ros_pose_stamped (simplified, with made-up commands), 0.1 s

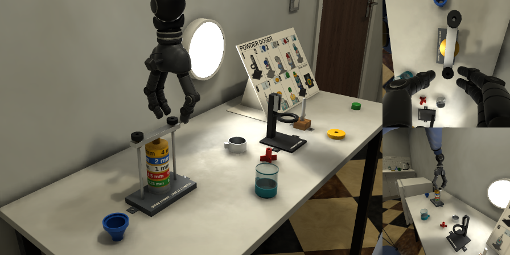R 755 -33 217, 0 0 -100, 99 16 0, 49, tips 0 -36 177, 15 35 178, -15 35 178. Base. Camera -2 564 604, 69 -60 -41, -66 -75 -2
pose: {position: {x: 0.7555, y: -0.0333, z: 0.2169}, orientation: {x: -0.647, y: -0.762, z: 0.001, w: 0.001}}
gripper: {position: 0.0488}
thumb: {thumb_x: 0.0000, thumb_y: -0.0363, thumb_z: 0.1768}
index: {index_x: 0.0152, index_y: 0.0348, index_z: 0.1778}
middle: {middle_x: -0.0152, middle_y: 0.0353, middle_z: 0.1780}
base: {forward: 0.0000, left: 0.0000, turn_left: 0.000}

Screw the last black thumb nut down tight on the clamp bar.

pose: {position: {x: 0.7344, y: -0.0317, z: 0.2436}, orientation: {x: -0.613, y: -0.790, z: 0.001, w: 0.001}}
gripper: {position: 0.0595}
thumb: {thumb_x: 0.0000, thumb_y: -0.0421, thumb_z: 0.1769}
index: {index_x: 0.0152, index_y: 0.0408, index_z: 0.1778}
middle: {middle_x: -0.0152, middle_y: 0.0403, middle_z: 0.1779}
